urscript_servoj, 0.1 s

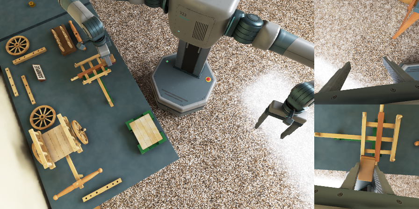R joints 93 68 -78 133 -79 100 -76, 425 -338 164, 1 0 -100, -63 -78 0, 42. L joints 112 91 -88 128 90 -100 36, 430 519 219, 28 11 -95, 1 -99 -11, 100. Torso joints 624. Base. Camera 812 152 1136, -28 -14 -95, -45 89 0
servoj([1.6303, 1.1946, -1.3622, 2.3188, -1.3786, 1.7435, -1.3195]) # right
rq_move(172) # right
servoj([1.9484, 1.5846, -1.5322, 2.2365, 1.5624, -1.7437, 0.6265]) # left
rq_move(56) # left
set_torso([0.624])
set_base([0.000, 0.000, 0.0000])

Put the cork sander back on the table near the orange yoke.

servoj([1.6057, 1.4415, -1.3432, 2.3860, -1.3748, 1.7501, -1.4851]) # right
rq_move(191) # right
servoj([1.9478, 1.5838, -1.5327, 2.2366, 1.5610, -1.7441, 0.6274]) # left
set_base([0.000, 0.000, 0.0003])
